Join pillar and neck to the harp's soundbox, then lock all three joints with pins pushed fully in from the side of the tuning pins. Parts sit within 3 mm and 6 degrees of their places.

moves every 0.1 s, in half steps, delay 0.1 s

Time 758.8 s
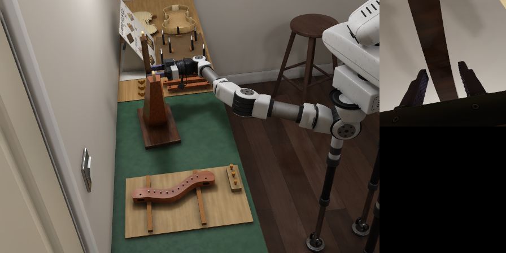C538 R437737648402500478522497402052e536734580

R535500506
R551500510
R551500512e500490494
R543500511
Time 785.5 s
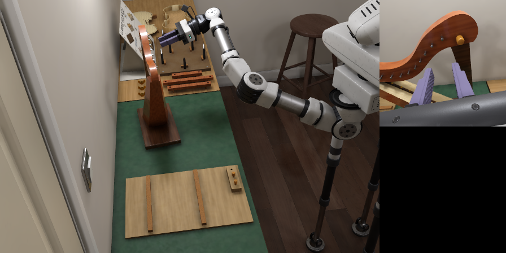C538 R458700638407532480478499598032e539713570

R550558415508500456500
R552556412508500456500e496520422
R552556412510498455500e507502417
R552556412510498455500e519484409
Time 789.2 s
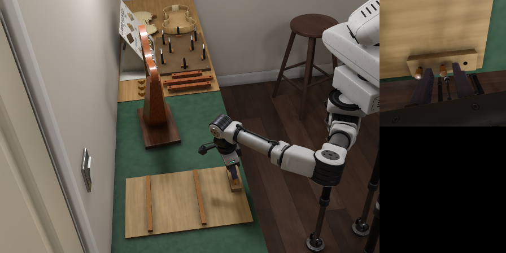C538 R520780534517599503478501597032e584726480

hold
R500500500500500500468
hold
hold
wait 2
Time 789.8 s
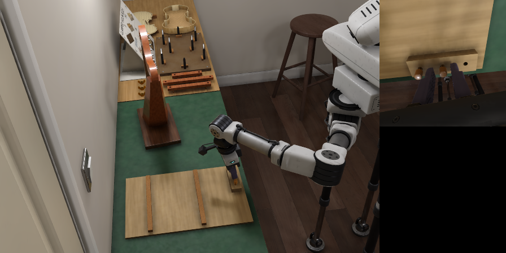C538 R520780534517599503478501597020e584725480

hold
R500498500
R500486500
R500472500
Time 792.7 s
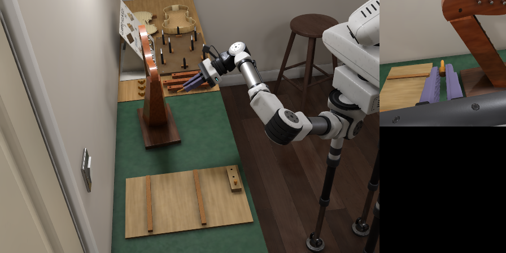C538 R477712586409535478476499597011e552710516

R450460535493500527500e470514540
R465478516496500514500e478522523
R478494502e484524511
R484500496
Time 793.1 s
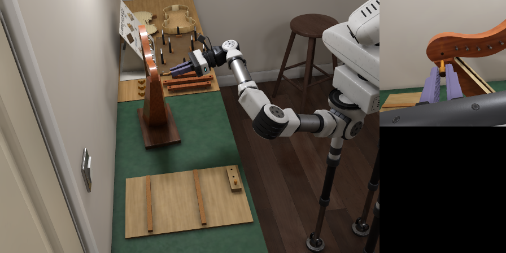C538 R468704592405518476476499597011e548713521

R488502495
R493502498
hold
hold
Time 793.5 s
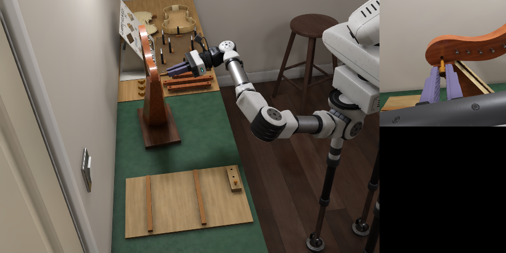C538 R466704592405518476476500597011e547715522

hold
R498498499501500502500
R493496498503502503500
R489496497
R486498496
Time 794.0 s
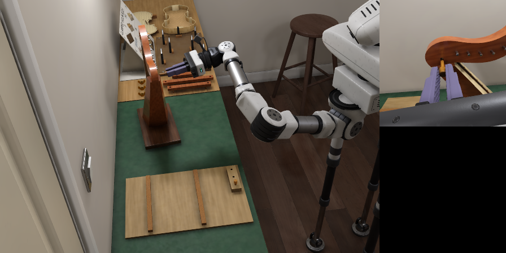C538 R464704591404517477477498597011e547715522

R484500496
R480500497
R478500496
R477500494
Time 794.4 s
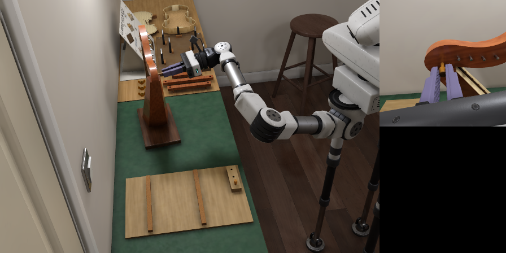C538 R461704591404517477477498597011e546716522

R480500495
R485500498
hold
hold
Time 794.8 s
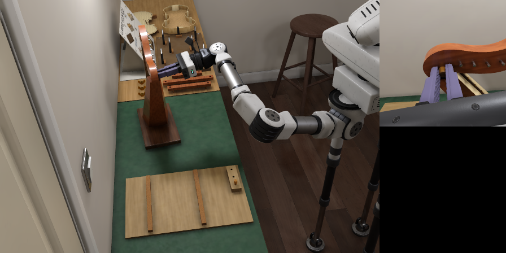C538 R457704590404517477477498597011e546716522

hold
R499500498500500500515
hold
hold
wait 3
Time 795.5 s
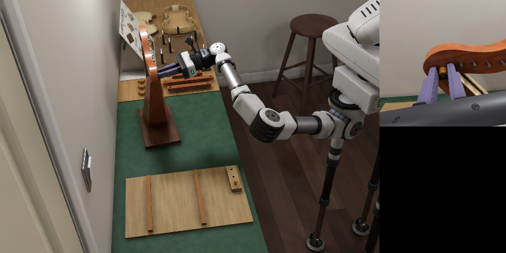C538 R457704590404517477477498597026e546716522

R502500501
R514500504
R527500507
R533500507
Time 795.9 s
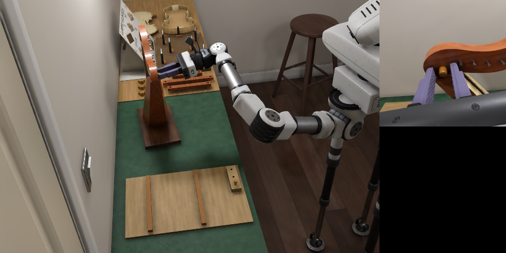C538 R458704590404517477477498597026e546716522

R531500506
R520500503
hold
hold
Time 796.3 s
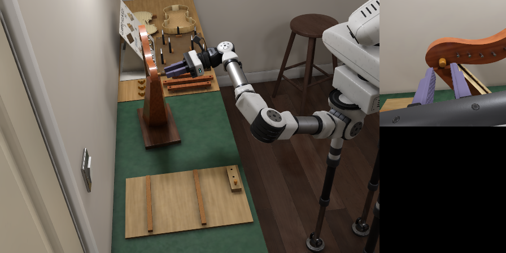C538 R464704591404517477477498597026e547716521

hold
R511514486502500493506
R523530471503500482500
R537548450506502465500
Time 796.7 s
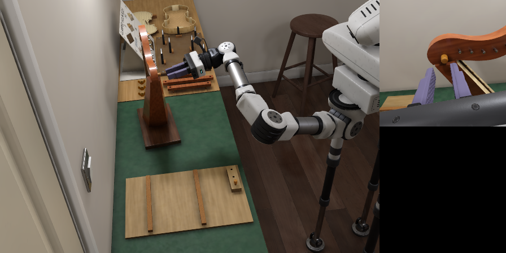C538 R467707588405523478477498597032e548717518

R552562435510502449500
R560568428514500440500
R562570426515500435500e531512449
R564572425513500436500e550486442
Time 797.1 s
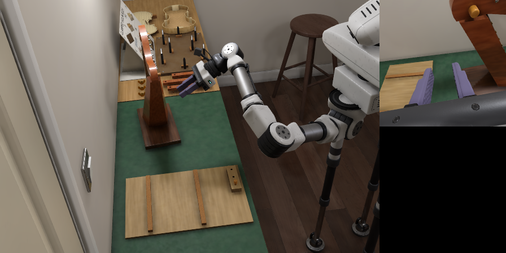C538 R477719576419556482477499597032e551721510

R568568424513500436500e555478445
R570566426515500435500e553484451
R568566426514500433500e552488456
R568564426514500433500e544492464
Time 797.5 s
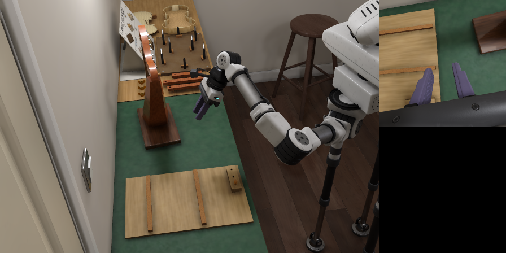C538 R492734560454588490478500597032e562719498

R570562426515500435500e542492467
R568562426515500435500e540492472
R568562426515500435500e533496478
R565562429514498440500e528498481
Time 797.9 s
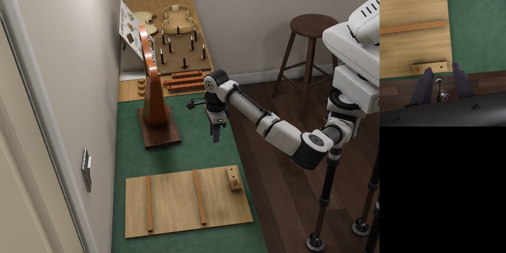C538 R507748544500600500478500598032e572717490

R561564430510500447500e528494483
R554566434506500465500e536498479
R543564440503500482500e542514471
R529554456e532522474
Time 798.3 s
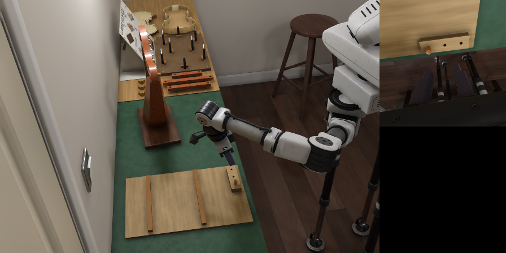C538 R519762529532595507478500598032e579717486

R516540475e520520482
R505528490e508514491
R501522498e501512496
Re499506498
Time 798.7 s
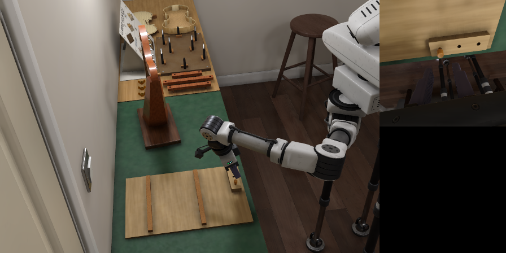C538 R522770524533594507478500598032e584721481

R500504500
hold
hold
R500512500
R502524499
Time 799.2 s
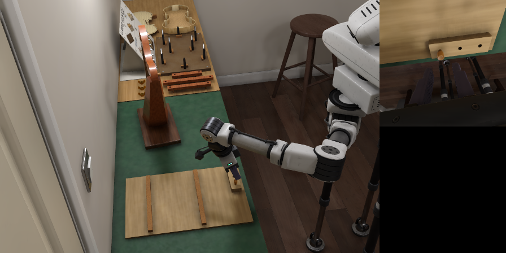C538 R522771524533594507478500598032e584723481

R501532498
R499532498e498510499
R500528500
R501520502
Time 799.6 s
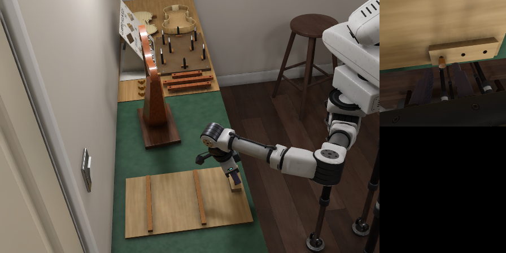C538 R522777524533594507478500598032e584725480

R500512500
hold
hold
R500498500498498501468
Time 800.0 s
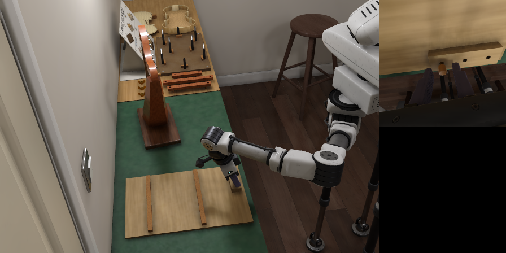C538 R522780524533594507478500598032e584726480

hold
R500500500500500500500
hold
hold
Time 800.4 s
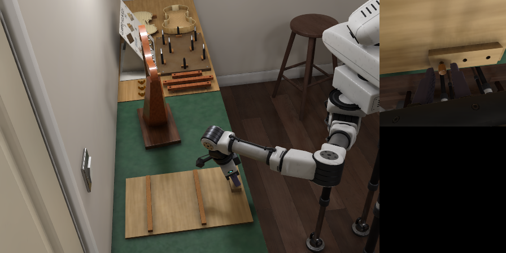C538 R522780524533594507478501597013e584726480

hold
R500498500
R500486500
R500472500
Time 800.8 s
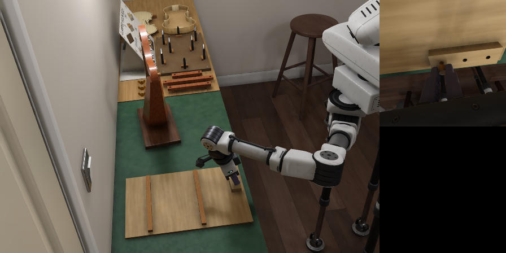C538 R522779524533594507478501597011e584726480

R500458500
R500450500e500472508
R500452500e500472508
R500462500e500480506
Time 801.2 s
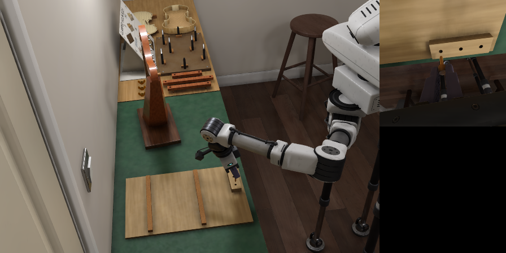C538 R522770524533594507478501597011e584722481

R500478500e499488504
hold
hold
hold
R491502519499500504500
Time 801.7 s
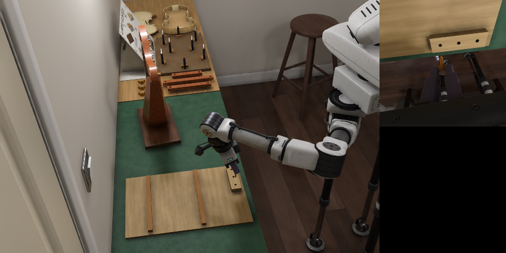C538 R523766524533594507478501597011e584719482

R481504543497500511500
R468508570494500523500e477490515
R459510587493500533500e476482519
R456508598493500540500e474480524
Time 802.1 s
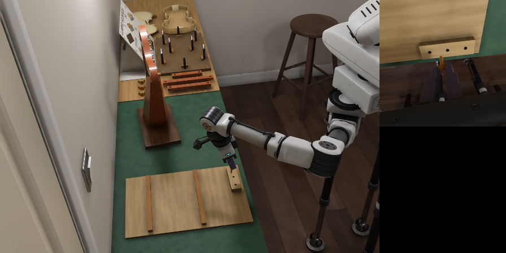C538 R518767533525597505477501597011e581719484

R457508602492500544500e470486525
R457508604492502544500e457508525
R458506606492502544500e449506533
R460506605492500544500e443510541
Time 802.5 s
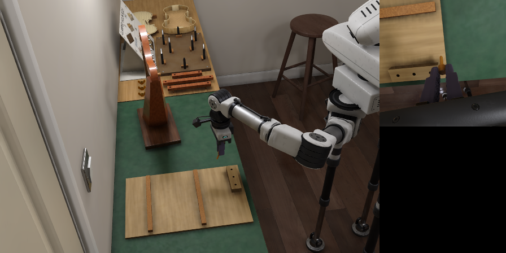C538 R509769554494600498478501597011e573716490

R462504605490500545500e437512549
R461504603490500545500
R461504603492500544500e435502571
R462504605493500546500e431514578
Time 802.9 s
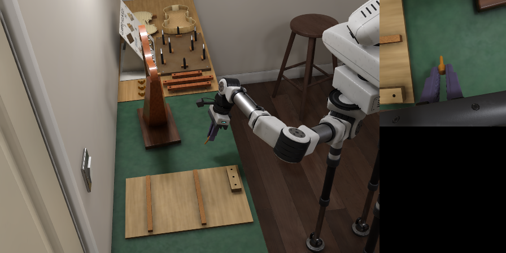C538 R499770580459591490477501597011e556718505

R460506605490500545500
R459506603490500545500
R459502602490500545500
R456504600490500545500
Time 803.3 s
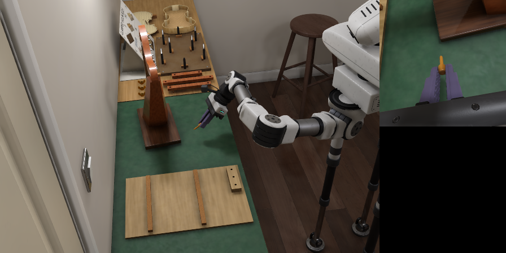C538 R491771600435574485477500597011e546718521

R452506599490500545500
R447508599489502543500e470512619
R444508595491500540500e478520617
R441512590494500531500e484530611
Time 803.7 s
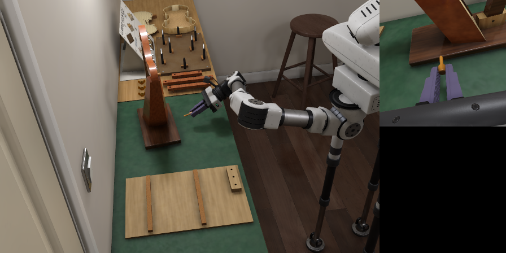C538 R481772622415549480477500597011e537720547

R435518585497500520500
R427522578
R424526568
R433524551499502502500
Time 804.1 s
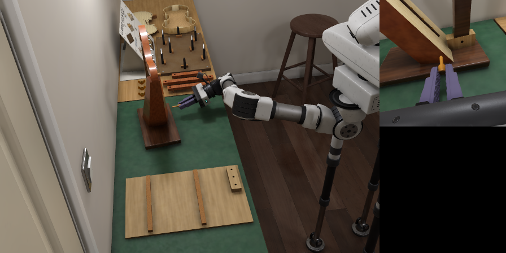C538 R468776641409534479477499597011e535728569

R449518532
R466510512
R477506500
R484504496
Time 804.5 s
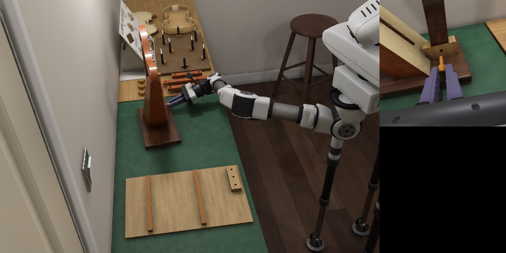C538 R456780649408533479478499597011e535735578

R488504495
R493502496
hold
hold
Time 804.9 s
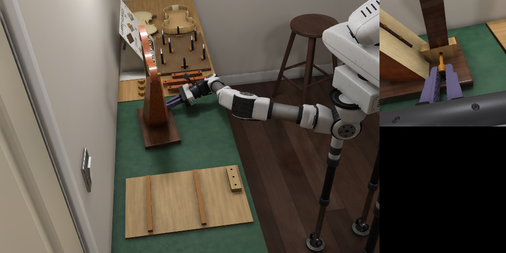C538 R454781648408533479478499597011e535736578

R500500500
hold
R496502501
R492502500499498498500e504494505
R491500498
R491498498502500499500
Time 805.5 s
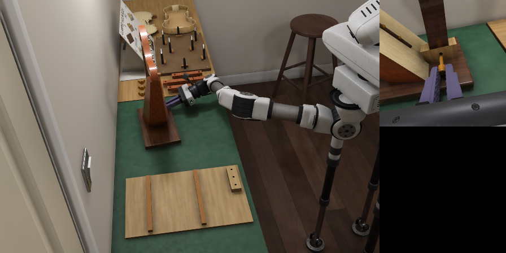C538 R453781648408534479477499597011e535735579

R489502497
R485502498
R482500497
R480500495
